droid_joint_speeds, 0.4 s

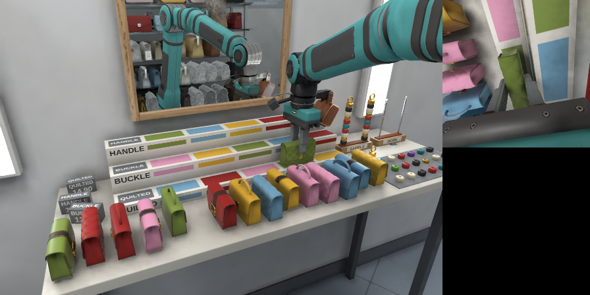R joints 16 11 97 0 72 76, 729 -189 84, 0 0 -100, 100 -3 0, 30. Base. Camera 77 345 436, 84 -37 -40, -41 -91 -1

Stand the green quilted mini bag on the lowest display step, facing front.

[0.00, 0.00, 0.00, 0.01, 0.00, -0.02, 0.62, 0.000, 0.000, 0.000]
